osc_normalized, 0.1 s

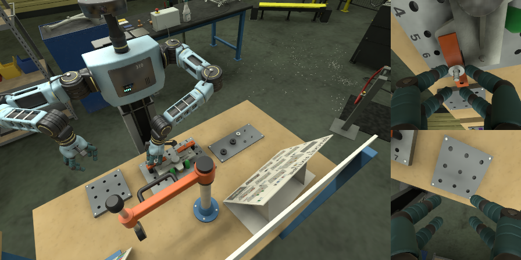R 318 -331 215, 0 0 -100, 38 -93 0, 40, tips 19 -28 131, 19 28 131, -19 28 131, -19 -28 130. L 384 -94 96, -8 -35 -93, 97 -25 1, 22, tips 19 20 131, 19 -18 131, -19 -13 129, -19 13 129. Base. Camera 939 -170 862, -58 33 -74, 54 84 -5

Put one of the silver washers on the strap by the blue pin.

[0.000, 0.000, 0.000, 0.000, 0.000, 0.000, 0.28, 0.000, 0.000, 0.000, 0.000, 0.000, 0.000, 0.000, 0.000, 0.000, 0.000, 0.000, 0.000, 0.004, 0.017, 0.058, 0.000, 0.000, 0.000, 0.43, 0.000, 0.000, 0.000, 0.000, -0.008, 0.001, 0.000, -0.017, 0.003, 0.000, 0.017, 0.003, 0.000, 0.000, 0.000]
